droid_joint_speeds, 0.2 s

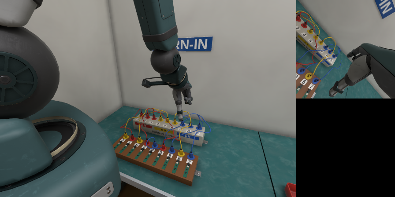R joints -1 23 140 -24 -17, 493 12 251, 10 -17 -98, 97 25 5, 72, tips 15 -12 123, 16 106 124, 6 43 74. Torso joints 798. Base. Camera 62 -236 508, 64 66 -39, 70 -71 -6

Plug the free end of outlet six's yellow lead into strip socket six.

[0.22, -0.03, -0.26, 0.42, 0.51, 0.25, 0.000, 0.000, 0.000, 0.000, 0.000, 0.000, 0.000, 0.000, 0.000, 0.000, 0.000, 0.000, 0.00]
